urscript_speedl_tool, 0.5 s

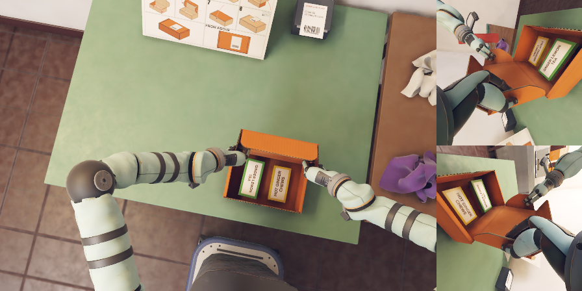R 267 1191 165, 14 82 56, -97 -1 25, 0, tips 12 34 103, 17 43 103, 3 47 104. L 48 1190 211, 9 82 57, -99 0 16, 0, tips 13 -35 103, 17 -44 103, 4 -46 104. Base. Camera 2160, 0 98 18, 100 0 0

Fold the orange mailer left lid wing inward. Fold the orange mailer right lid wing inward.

speedl(in_tool([0.039, 0.011, -0.012, 0.02, -0.22, 0.02]), a=5) # right
rq_move(255) # right
set_thumb([0.000, 0.005, -0.003]) # right
set_index([0.001, -0.004, -0.002]) # right
set_middle([0.000, 0.000, 0.000]) # right
speedl(in_tool([0.037, -0.019, -0.013, -0.03, -0.23, -0.04]), a=5) # left
rq_move(255) # left
set_thumb([0.000, 0.009, 0.007]) # left
set_index([0.000, -0.005, 0.004]) # left
set_middle([0.000, -0.004, 0.003]) # left
set_base([0.000, 0.000, 0.000])
